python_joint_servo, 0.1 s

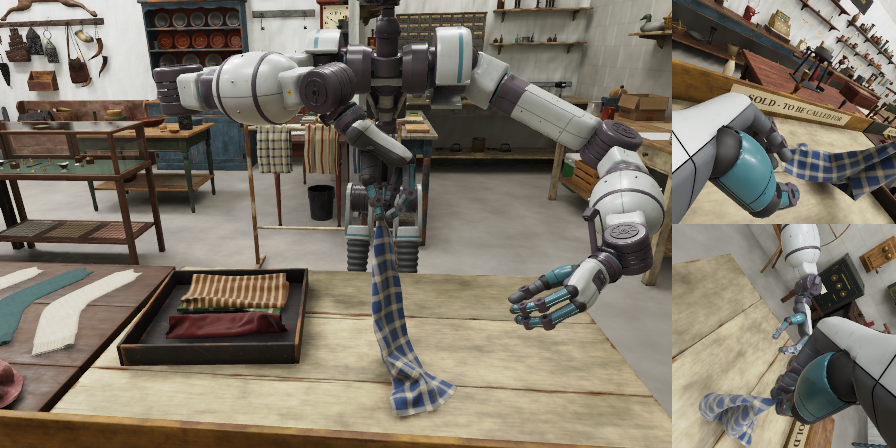R joints 101 39 -85 103 95 -55 -45, 687 8 1116, 34 0 -94, -17 98 -6, 0, tips 17 49 154, 30 60 154, 6 65 155. L joints 52 60 -55 86 138 -35 -11, 707 274 936, -11 -87 -48, -99 13 0, 29, tips 21 -33 153, 30 -83 154, 6 -83 155. Torso joints 532. Base. Camera 1499 11 1402, -93 -11 -36, -11 99 -2
right.servo_j([1.759, 0.677, -1.490, 1.802, 1.652, -0.967, -0.779])
right.gripper.move(0.000)
right.move_thumb(0.017, 0.049, 0.154)
right.move_index(0.030, 0.060, 0.154)
right.move_middle(0.006, 0.065, 0.155)
left.servo_j([0.906, 1.045, -0.955, 1.493, 2.408, -0.615, -0.193])
left.gripper.move(0.029)
left.move_thumb(0.021, -0.033, 0.153)
left.move_index(0.030, -0.083, 0.154)
left.move_middle(0.006, -0.083, 0.155)
torso.move(0.532)
base.move(0.000, 0.000, 0.000)

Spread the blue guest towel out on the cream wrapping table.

right.move_thumb(0.022, 0.063, 0.150)
right.move_index(0.029, 0.053, 0.151)
right.move_middle(0.007, 0.061, 0.153)
left.gripper.move(0.030)
left.move_thumb(0.021, -0.032, 0.153)
left.move_middle(0.006, -0.083, 0.154)
